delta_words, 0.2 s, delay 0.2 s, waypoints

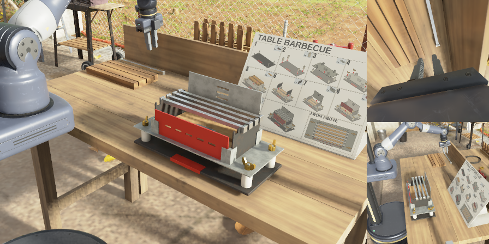R -120 443 1568, 8 99 10, 64 -13 76, 24. Base. Camera 582, 1 45 89, 100 -2 0

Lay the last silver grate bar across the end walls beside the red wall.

R left 24 down 50 away 80 tipnear 1 tipleft 1 B500501500
